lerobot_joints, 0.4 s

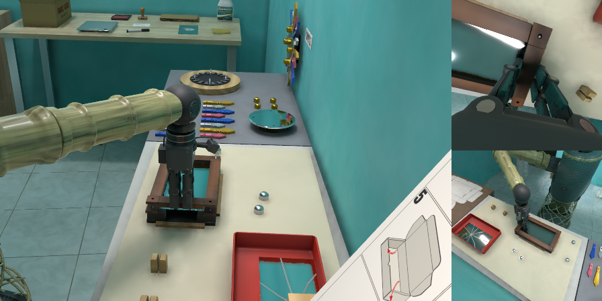R joints 120 36 66 97 -67 -82 -125, 765 -133 83, 1 0 -100, -2 -100 0, 27. Torso joints 407. Base. Camera 866 -1093 694, 0 89 -45, 100 2 3
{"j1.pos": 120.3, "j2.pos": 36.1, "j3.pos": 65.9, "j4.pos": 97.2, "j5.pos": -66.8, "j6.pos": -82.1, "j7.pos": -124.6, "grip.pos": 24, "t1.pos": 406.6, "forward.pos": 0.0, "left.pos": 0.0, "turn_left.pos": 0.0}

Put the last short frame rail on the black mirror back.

{"j1.pos": 120.1, "j2.pos": 36.1, "j3.pos": 65.6, "j4.pos": 97.4, "j5.pos": -67.0, "j6.pos": -81.6, "j7.pos": -124.5, "grip.pos": 20, "t1.pos": 406.6, "forward.pos": -0.1, "left.pos": 0.0, "turn_left.pos": 0.0}
